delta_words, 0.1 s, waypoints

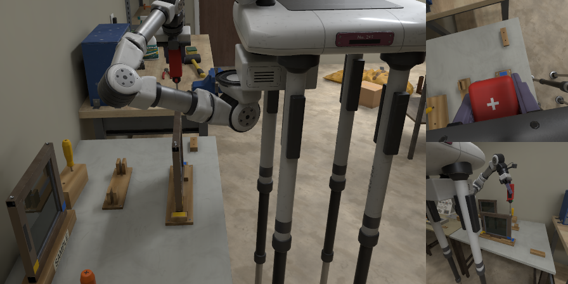R -134 398 1419, -1 91 42, 100 0 5, 42. Base. Camera 852, -1 45 89, 100 1 0

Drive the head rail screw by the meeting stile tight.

R left 3 down 8 tipaway 0 close 10 B499500500
